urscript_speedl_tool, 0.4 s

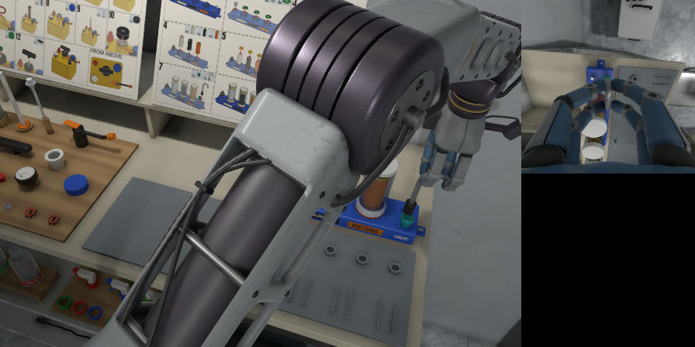R 316 566 547, -1 100 0, -21 0 -98, 5, tips 18 -10 146, 18 11 146, -18 10 146, -18 -11 146. Camera 748, 1 72 70, 100 -2 0

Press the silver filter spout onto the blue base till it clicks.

speedl(in_tool([0.020, -0.089, 0.035, 0.01, -0.01, 0.21]), a=5)
rq_move(255)
set_thumb([0.000, 0.000, 0.000])
set_index([0.000, 0.000, 0.000])
set_middle([0.000, 0.000, 0.000])
set_ring([0.000, 0.000, 0.000])
